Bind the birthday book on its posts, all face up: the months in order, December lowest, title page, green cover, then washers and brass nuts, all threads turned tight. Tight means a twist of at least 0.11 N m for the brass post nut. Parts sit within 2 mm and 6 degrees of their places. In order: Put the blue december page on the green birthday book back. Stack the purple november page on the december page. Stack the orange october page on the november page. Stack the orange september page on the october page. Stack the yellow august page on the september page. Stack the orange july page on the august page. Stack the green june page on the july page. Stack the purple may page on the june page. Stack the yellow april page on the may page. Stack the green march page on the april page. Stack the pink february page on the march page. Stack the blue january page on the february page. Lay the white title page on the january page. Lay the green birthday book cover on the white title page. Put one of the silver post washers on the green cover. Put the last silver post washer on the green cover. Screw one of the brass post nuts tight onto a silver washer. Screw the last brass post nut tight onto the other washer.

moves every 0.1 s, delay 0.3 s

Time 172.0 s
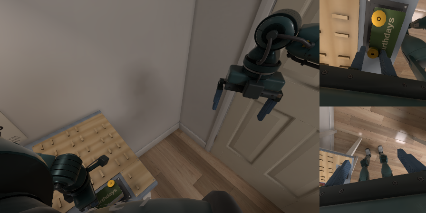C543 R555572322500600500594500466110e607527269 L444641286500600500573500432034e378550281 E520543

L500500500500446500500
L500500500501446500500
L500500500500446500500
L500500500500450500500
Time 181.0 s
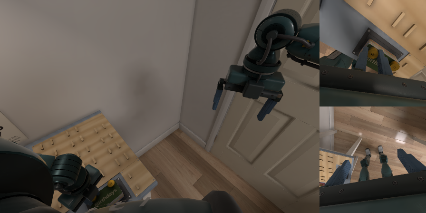C543 R555572322500600500594500466110e607527269 L444641286501600500549500587022e378550280 E520543

L500500500500554500500
L500500500500554500500
L500500500501554500500
L500500500501554500500
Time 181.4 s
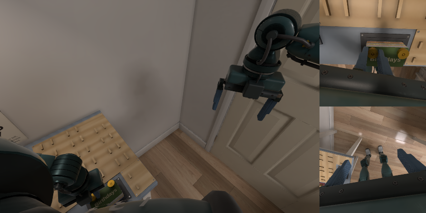C543 R555572322500600500594500466110e607527269 L444641286501600500595500531022e378550281 E520543

L500500500500554500500
L500500500500554500500
L500500500501554500500
L500500500501554500500
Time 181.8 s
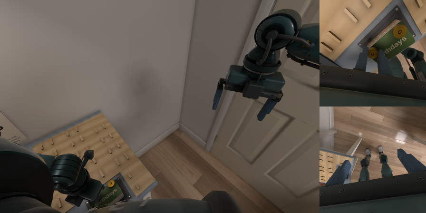C543 R555572322500600500594500466110e607527269 L444641286501600500589499454022e378550281 E520543

L500500500500553500500
L500500500500554500500
L500500500500554500500
L500500500501554500500
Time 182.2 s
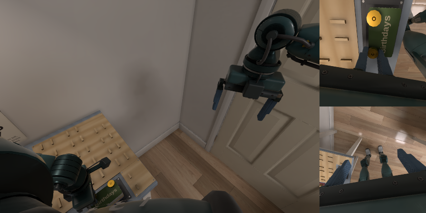C543 R555572322500600500594500466110e607527269 L444641286501600500530500405022e378550281 E520543

L500500500501554500500
L500500500500554500500
L500500500500553500500
L500500500500553500500
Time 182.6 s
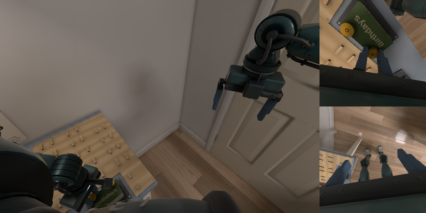C543 R555572322500600500594500466110e607527269 L444641286500600500454500411022e378550281 E520543

L500500500500554500500
L500500500500554500500
L500500500501553500500
L500500500501554500500
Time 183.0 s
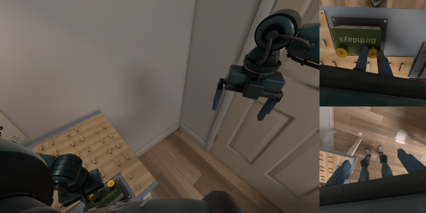C543 R555572322500600500594500466110e607527269 L444641286500600500405500470022e378550282 E520543

L500500500500554500500
L500500500500554500500
L500500500500554500500
L500500500500551500500
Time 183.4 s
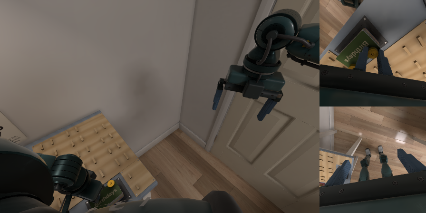C543 R555572322500600500594500466110e607527269 L444641286500600500411500546022e378549282 E520543

L500500500500532500500
hold
hold
hold
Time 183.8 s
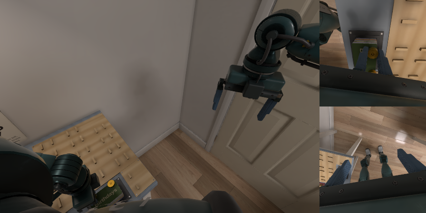C543 R555572322500600500594500466110e607527269 L444641286500600500465500594022e378549282 E520543

L500500500500500500512
hold
hold
hold
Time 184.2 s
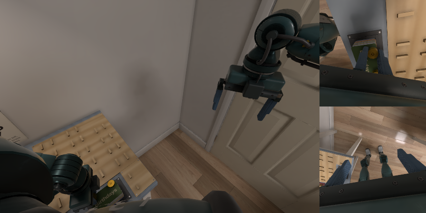C543 R555572322500600500594500466110e607527269 L444641286500600500469500595026e378549282 E520543

L500500500500488500500
L500500500500468500500
L500500500500452500500
L500500500500447500500
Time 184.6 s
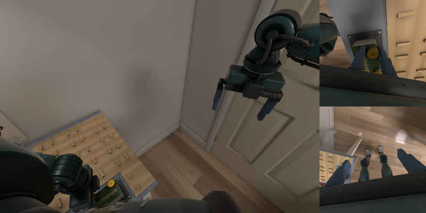C543 R555572322500600500594500466110e607527269 L444641286500600500463500593034e378549282 E520543

L500500500500446500500
L500500500500446500500
L500500500500446500500
L500500500500447500500
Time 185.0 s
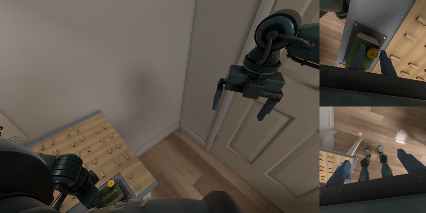C543 R555572322500600500594500466110e607527269 L444641286500600500410500544034e378550282 E520543

L500500500501446500500
L500500500501446499500e501498501
L500500500500446499500
L500500500500446500500
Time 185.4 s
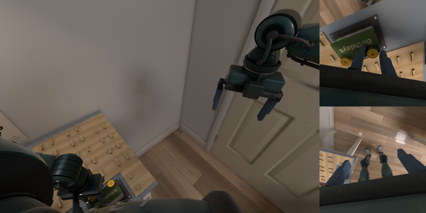C543 R555572322500600500594500466110e607527269 L444641286500600500405500468034e378550281 E520543

L500500499500446500500
L500500500500446500500
L500500501500446500500
L500500500500446500500
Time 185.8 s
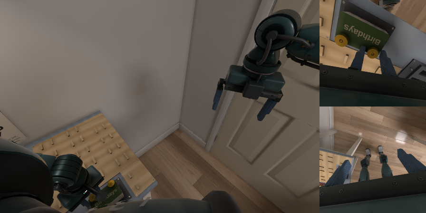C543 R555572322500600500594500466110e607527269 L444641286500600500456500410034e378550282 E520543

L500500500500447499500
L500500500500447499500
L500500500500446500500
L500500500500446500500
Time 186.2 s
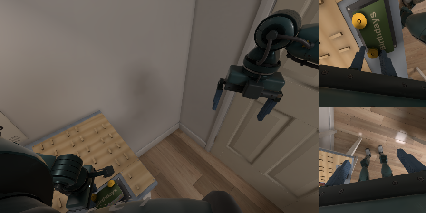C543 R555572322500600500594500466110e607527269 L444641286500600500532500405034e378550281 E520543

L500500500500446500500
L500500500500446500500
L500500500500446500500
L500500500500446500500
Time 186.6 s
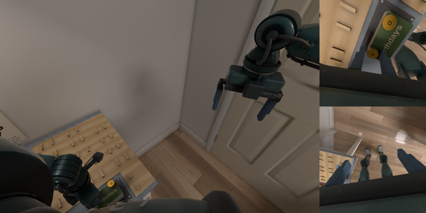C543 R555572322500600500594500466110e608527269 L444641286501600500590499455034e378550281 E520543

L500500500500446500500
L500500500500446500500
L500500500500447500500e500499502
L500500500500447500500
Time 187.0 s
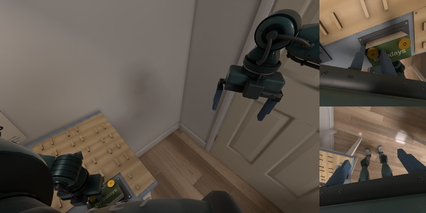C543 R555572322500600500594500466110e608527269 L444641286500600500595500533034e378551280 E520543

L500500500500458500500
L500500499500479500500
L500500500500494500500
hold
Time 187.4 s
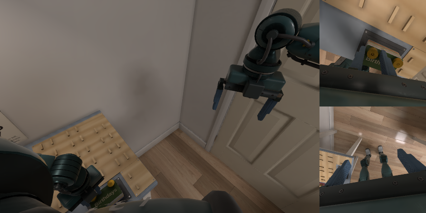C543 R555572322500600500594500466110e607527269 L444641286500600500550500587034e378550280 E520543

hold
L500500500500500500466
hold
hold
